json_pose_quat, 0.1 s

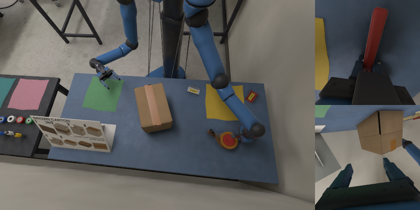R 479 -159 158, 33 94 0, -94 33 0, 86. L 403 736 19, 0 0 -100, 89 46 1, 26. Base. Camera 755 391 1067, -28 -21 -94, -47 88 -6
{"right": {"position": [0.479, -0.159, 0.158], "rotation": [0.578, -0.407, 0.576, 0.410], "gripper": 0.086}, "left": {"position": [0.403, 0.736, 0.019], "rotation": [0.001, 0.518, 0.855, 0.003], "gripper": 0.026}, "base": [0.000, 0.000, 0.000]}

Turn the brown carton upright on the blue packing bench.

{"right": {"position": [0.479, -0.160, 0.158], "rotation": [0.579, -0.407, 0.576, 0.411]}, "left": {"rotation": [0.005, 0.518, 0.855, 0.003], "gripper": 0.000}}
